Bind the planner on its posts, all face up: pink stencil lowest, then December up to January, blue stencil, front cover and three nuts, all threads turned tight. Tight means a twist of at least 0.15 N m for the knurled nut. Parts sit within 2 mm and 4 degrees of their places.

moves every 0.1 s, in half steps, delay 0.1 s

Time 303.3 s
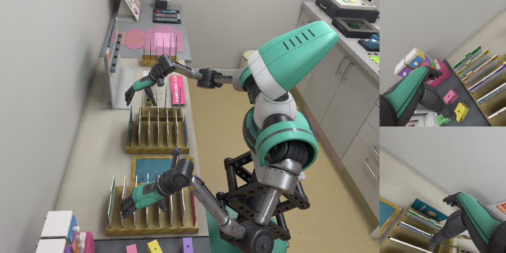C541 R467702518500600499400500498096t515488623i521606624m504606625r487607622l472604602e543698572 L486704386501600500600499501096t515512623i521394624m504394625r487393622l472396602e570711366

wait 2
Ri501500500r500489501l500498501
Ri502500500m501500500r500458494l502476507
Ri502500500m502500500r502437467l506446496
Rm502500500r503449447l507439468
Rr502476456l505461455
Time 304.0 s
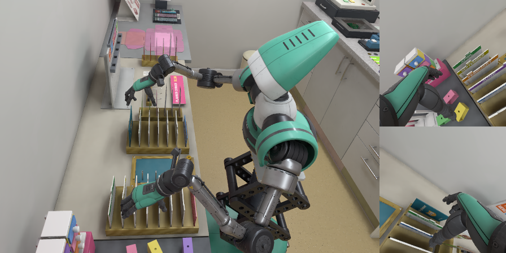C541 R467702518500600499400500498096t515488623i523605624m505606625r488563614l474577609e543698572 L486704386501600500600499501096t515512623i521394624m504394625r487393622l472396602e570711366

Rr501496479l501489465
Rl500501483
Rr500500498
R500492500r500501496l501500497 L502492501
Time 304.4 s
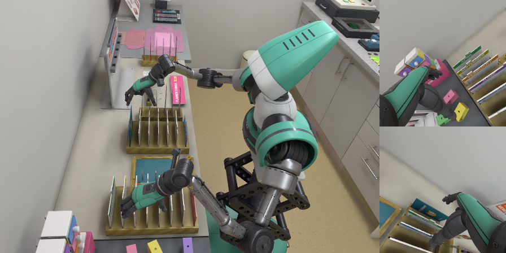C541 R467702518500600499400500498096t515488623i523606624m506606625r490539570l478539562e543698572 L486704386501600500600499501096t515512623i521394624m504394625r487393622l472396602e570711366

R502476501e501492485 L502476501e507472494
R503458499499500502500r500500498e506480479 L502458501499500502500e512450492
R503446499r500500499e507468477 L503448499e511440493
R504452501e504468478 L504454500e508444495
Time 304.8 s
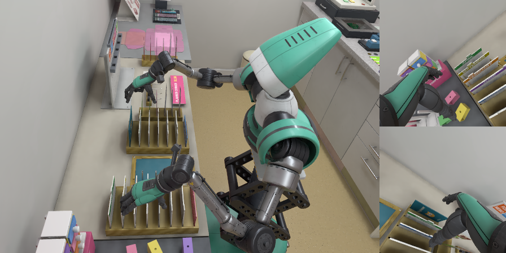C541 R467695518499600499400499498096t515488623i523606624m506606625r490540567l479539560e543694568 L486697386500600500600500501096t515512623i521394624m504394625r487393622l472396602e571702365

R500458500e506470479 L500458500e506448496
R498472499e507474481 L496470500e510454497
R496490500501500498500e509486482 L496488499501500498500e512466496
Re505500487
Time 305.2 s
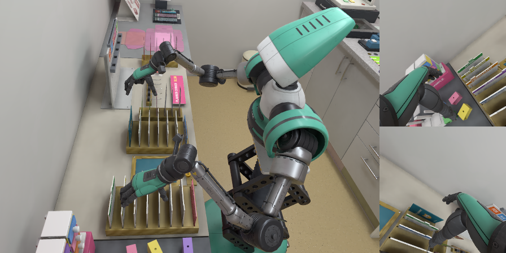C541 R467687518499600499400499498096t515488623i523606624m506606625r490540566l479539560e545688564 L486689386500600500600500501096t515512623i521394624m504394625r487393622l472396602e573691364

hold
hold
R500496500
hold
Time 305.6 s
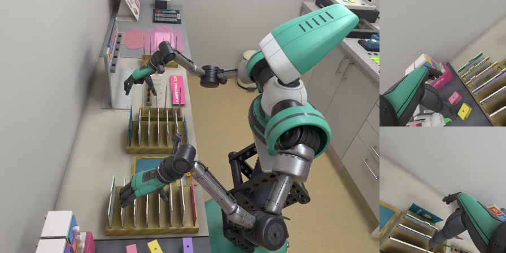C541 R467688518500600499400500498096t515488623i523606624m506606625r490540566l479539560e545689563 L486689386501600500600499501096t515512623i521394624m504394625r487393622l472396602e574691364

B499503501
B496509504
B491517508
B488524511
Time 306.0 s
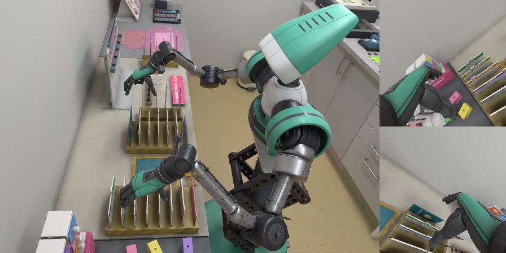C541 R467688517500600499400500498096t515488623i523606624m506606625r490540566l479539560e545689561 L487689385501600500600499502096t515512623i521394624m504394625r487393622l472396602e575691362

B485530514
B482535516
B480539518
B479541518
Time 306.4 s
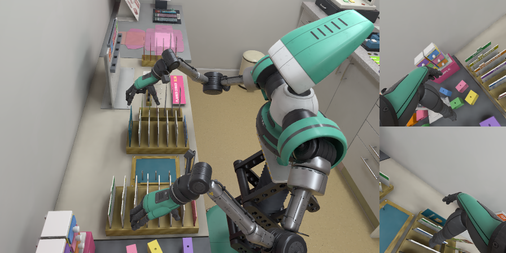C541 R474688495500600499400500493096t515488623i523606624m506606625r490540566l479539560e550689541 L499689363501600500600499506096t515512623i521394624m504394625r487393622l472396602e590691344

B479541519
B480540518
B482537517
B484533515
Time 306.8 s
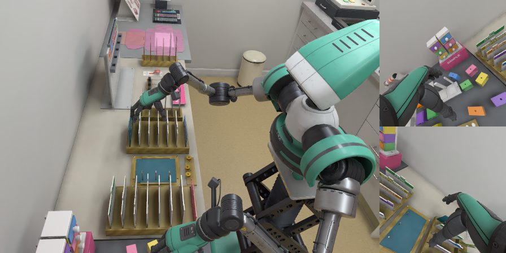C541 R483687469500600499401500487096t515488623i523606624m506606625r490540566l479539560e555689520 L516689339501600500599499512096t515512623i521394624m504394625r487393622l472396602e607691326

B486527513
L498498506 B489520509
B494513506
hold
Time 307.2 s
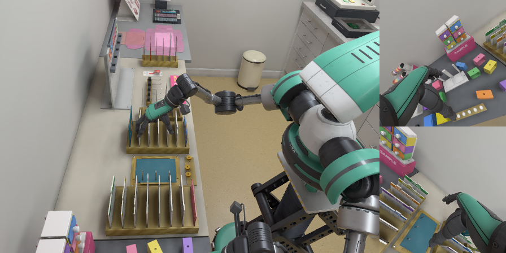C541 R489687453500600500401500484096t515488623i523606624m506606625r490540566l479539560e559689509 L526689325501600501599499515096t515512623i521394624m504394625r487393622l472396602e616691316

hold
hold
hold
hold
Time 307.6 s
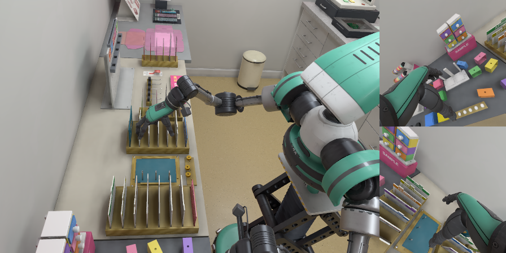C541 R488688453500600499401500484096t515488623i523606624m506606625r490540566l479539560e559689509 L526689325501600500599499516096t515512623i521394624m504394625r487393622l472396602e616691316

hold
hold
hold
hold
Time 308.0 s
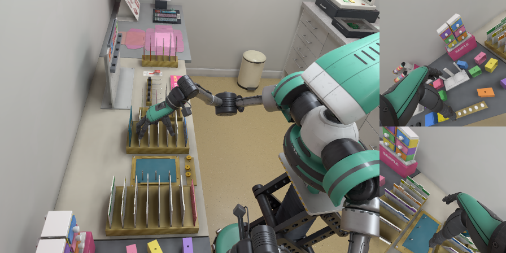C541 R489688453500600499401500484096t515488623i523606624m506606625r490540566l479539560e559689509 L527689325501600500599499516096t515512623i521394624m504394625r487393622l472396602e616691316

R505500498500502506500t500505501i500491501m500494500 L496500509506500500500
R511500493499504515500t500511501i500486501m500489500 L493500519514500503500
R519500488498508523500t500511501i501486501m500488500 L486498537526500505500
R526500482497510531500t500512500i501489500m500488500 L478500558534500506500
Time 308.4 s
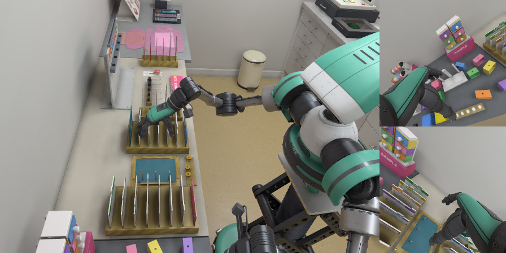C541 R490688452493600499401492486086t515496624i523594626m506598625r490540566l479539560e561692511 L525689328499600508599499516096t515512623i521394624m504394625r487393622l472396602e614694318

R533500476498508529500t500512500i500489500m500488500 L471500577536500507500
R536500473498506523500t500513500i500489500m500488500 L463502591538500508500
R537500469498504512500t500513500i500489500m500488500 L461502598536500505500
R537500469499502504500t500511500i500488500m500488500 L462502601535500505500
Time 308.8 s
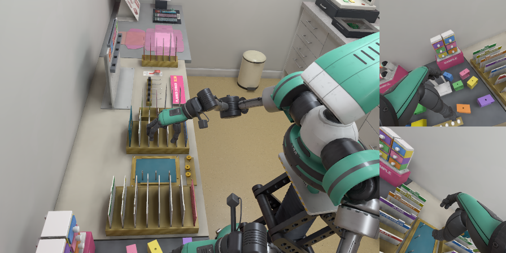C541 R496688447473596498404473492057t515510624i524580626m506583625r490540566l479539560e565697512 L518689347495594535599500515096t515512623i521394624m504394625r487393622l472396602e608700327

R537500469t500510500i500487500m500488500 L462502601532500506500
R537500469t500509500i500487500m500488500 L461502598526500505500
R538500467t500509500i500494500m500488500 L465500592516500504500
R537500469t500510500i500494500m500495500 L469500582507500503500
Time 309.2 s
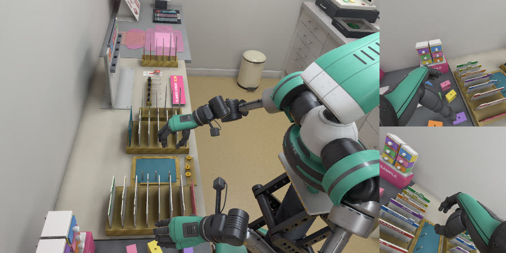C541 R504688440473596498404473493029t515522624i524565626m506568626r490540566l479539560e565698508 L510689370492584553599499515096t515512623i521394624m504394625r487393622l472396602e600704337

R537500469t500509500m500494500 L476502564
R538500467t501508498i499492498m500495498r500500499l500500499 L484508541
R538498467t500501500i500499500m500498500r500501500 L492520521
R538498467t500504499i500498499m500498499 L497536507
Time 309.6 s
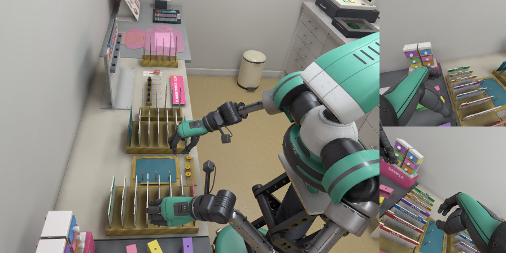C541 R513688433473596498404473493011t516533624i523558625m506560625r490540566l479539559e564699502 L505690382492583555599500515096t515512623i521394624m504394625r487393622l472396602e597705341

R538500467t501516495i499494498m500493497r500500498l500500498 L502556501
R535502469t499500500i500501500m500499500r500499500l500500501 L503566499
R535508470i500504501m500502501l500500501 L500558500
R533520474t499491503r500500501 L500542500
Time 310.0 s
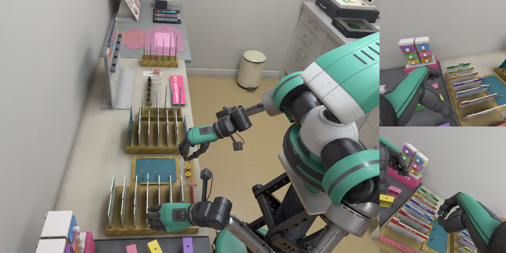C541 R521688426473596498404473493003t515539622i523557624m506557624r490540565l479539559e563700496 L505703383492583555599500515096t515512623i521394624m504394625r487393622l472396602e603710342

R527540478e511514500 L500522500
R520560482e518518513
R512576490 L500500500
R506586496
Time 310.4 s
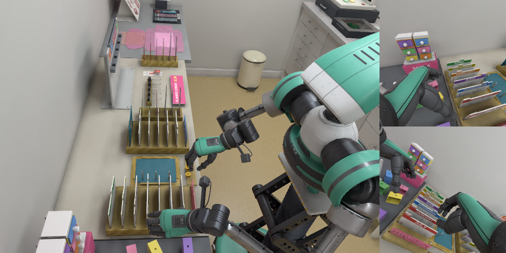C541 R526698421473596498404473493013t515533624i523561625m506560625r490540566l479539560e567705498 L505707383492583555599500515096t515512623i521394624m504394625r487393622l472396602e605711342

R503590499
R502588501
R502574501
R502558501e518508520
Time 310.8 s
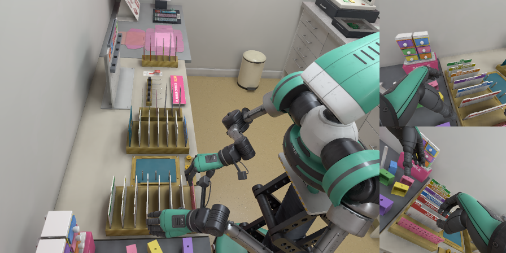C541 R527718421473596498404473493013t515533624i523561625m506560625r490540566l479539560e575710504 L505707383492583555599500515096t515512623i521394624m504394625r487393622l472396602e605711342

R500538500
R499518502
R500506500
hold
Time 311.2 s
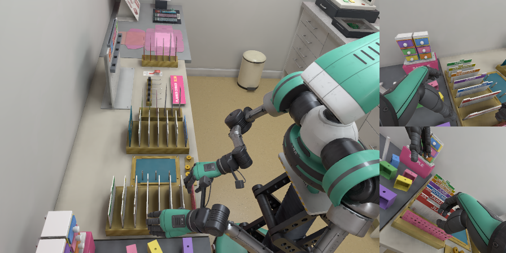C541 R527725421473596498404473493013t515533624i523561625m506560625r490540566l479539560e576710506 L505707383491583555599500515096t515512623i521394624m504394625r487393622l472396602e605711342

hold
hold
hold
R502510501
R502522501
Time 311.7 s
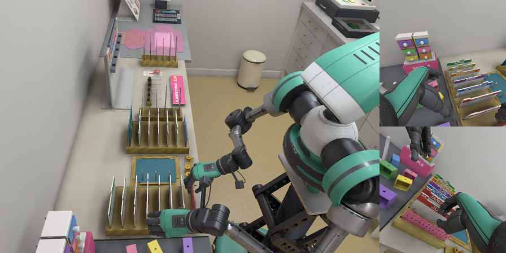C541 R527725421473596498404473493013t515533624i523561625m506560625r490540566l479539560e577710506 L505707383491583555599500515096t515512623i521394624m504394625r487393622l472396602e605711342

R504536501
R504544501t500503500i500497500m500498500
R504546501t500505500i500495500m500496500
R503540503t500505500i500495500
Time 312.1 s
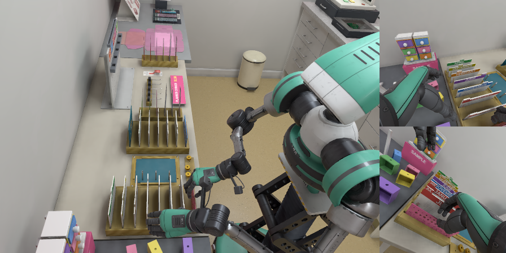C541 R527734421473596498404473493009t515535624i523559625m506559625r490540566l479539560e580712507 L505707383492583555599500515096t515512623i521394624m504394625r487393622l472396602e605711342

R503524503t500505500i500495500m500496500
R502510501t500504500i500495500m500496500
Rt500505500i500495500m500496500
Rt500499500i500498500m500496500
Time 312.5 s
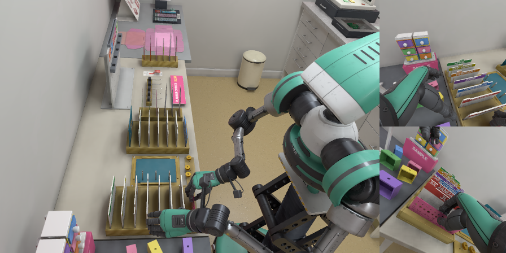C541 R528738421473596498404473493000t515539625i524554626m506554625r490540566l479539560e581713508 L505707383491583555599500515096t515512623i521394624m504394625r487393622l472396602e605711342

Rt501505498i499497498m500499499
Rt502512495i499494497m500497497r500501498l500500498
Rt502519493i498492497m500495497r500500497l501500497
R500498500i498492497m499493497r500500497
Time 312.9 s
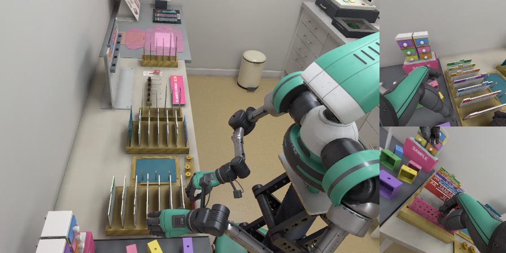C541 R528738421473596498404473493000t515541624i524553625m506554625r490540564l479539558e581713508 L505707383492583555599500515096t515512623i521394624m504394625r487393622l472396602e605711342

R500486500m499493497r500500497l501501497e491494501
R500470500i498491496r500500497
R500448500m500493496r500500497l500500498
R500428500r500500497l500500498
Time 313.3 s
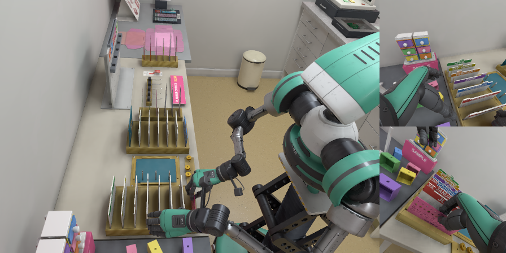C541 R528732421473596498404473493000t515541624i524553625m506554625r490540561l479540555e579711507 L505707383492583555599500515096t515512623i521394624m504394625r487393622l472396602e605711342

R498416499497506497500
R498412499493512491500t502516494r500501497l500501498e469488465
R497414501488518487500
R493420506485526484500
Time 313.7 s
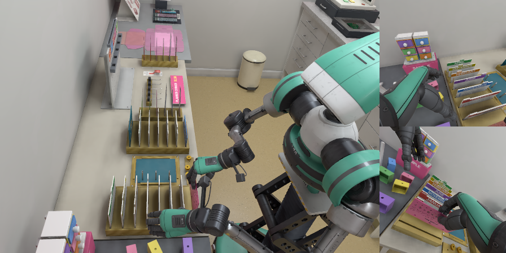C541 R527713421478597494402478502000t515541624i524553625m506554625r490541558l479541553e573709500 L505707383491583555599500515096t515512623i521394624m504394625r487393622l472396602e605711342

R485440518484528479500r499501499l500501499
R470462534484528479500e474478495
R457482552484528481500e479476522
R445492565484530481500i498492497r500501499l500501499e495490526
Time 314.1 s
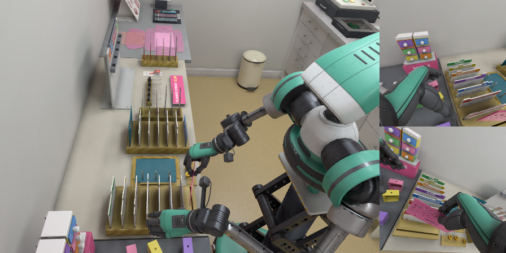C541 R522704428491598485403495525000t515541624i524553625m506554625r490542557l478541552e569706498 L505707383491583555599500515096t515512623i521394624m504394625r487393622l472396602e605711342

R442500568484528479500
R442500568484528481500
R442500568484528481500
R442498568484528481500e494488517
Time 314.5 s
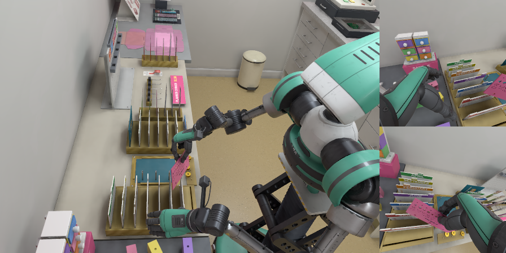C541 R511704441501597475410512542000t515541624i524553625m506554625r490542556l478542551e569706500 L505707383491583555599500515096t515512623i521394624m504394625r487393622l472396602e605711342

R442498568484530481500e489482517
R441498570484530481500e488482515
R444500569484528481500e485482511
R445500567484528481500e484480509
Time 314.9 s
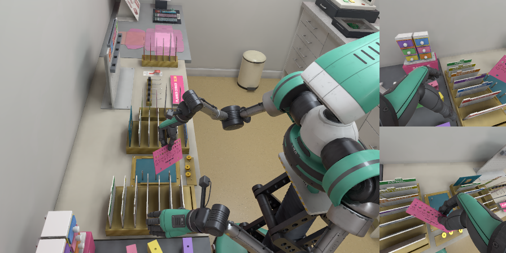C541 R497704457509591459427534559000t515541624i524553625m506554625r490542556l478542551e566702504 L505707383492583555599500515096t515512623i521394624m504394625r487393622l472396602e605711342

R451500561484530481500e481476510
R459500551484530481500e482472513
R474502535484528481500e487472518
R487506518484528481500e490474522
